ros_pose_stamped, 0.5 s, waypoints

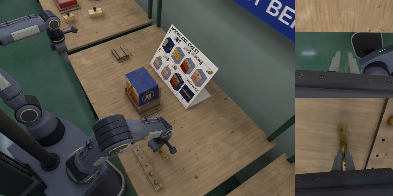R 362 -357 36, 0 1 -100, -99 14 0, 6. L 363 269 260, 0 0 -100, -42 -91 0, 16. Base. Camera 27 -556 1023, 44 36 -82, 64 -77 0
right_pose: {position: {x: 0.3620, y: -0.3572, z: 0.0362}, orientation: {x: -0.656, y: 0.755, z: 0.001, w: 0.003}}
right_gripper: {position: 0.0059}
left_pose: {position: {x: 0.3626, y: 0.2689, z: 0.2604}, orientation: {x: -0.977, y: 0.214, z: 0.000, w: 0.002}}
left_gripper: {position: 0.0161}
base: {forward: 0.0000, left: 0.0000, turn_left: 0.000}

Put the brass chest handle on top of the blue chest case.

right_pose: {position: {x: 0.3794, y: -0.3300, z: 0.1400}, orientation: {x: -0.646, y: 0.763, z: -0.002, w: 0.002}}
right_gripper: {position: 0.0003}
left_pose: {position: {x: 0.3625, y: 0.2689, z: 0.2605}, orientation: {x: -0.977, y: 0.214, z: 0.000, w: 0.002}}
